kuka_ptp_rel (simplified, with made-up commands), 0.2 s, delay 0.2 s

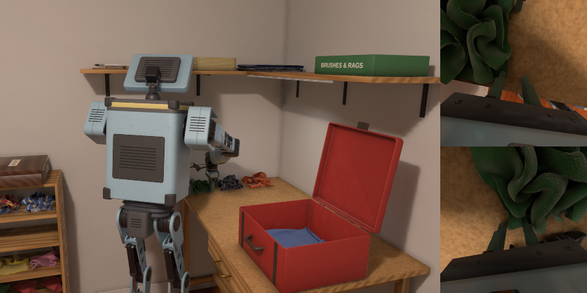R joints 72 15 -92 53 -105 66 -81, 544 -141 18, 4 2 -100, 84 54 5, 34. L joints 63 12 -89 83 49 -63 19, 428 -43 28, 20 -25 -95, -83 -55 -3, 35. Torso joints 519. Base. Camera -1640 -736 767, 95 24 -21, 24 -97 2

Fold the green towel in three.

R: GRIP(33.7)
L: PTP_REL {A1 0.12, A2 0.16, A3 0.28, A4 -1.21, A5 0.73, A6 0.64, A7 -1.41}
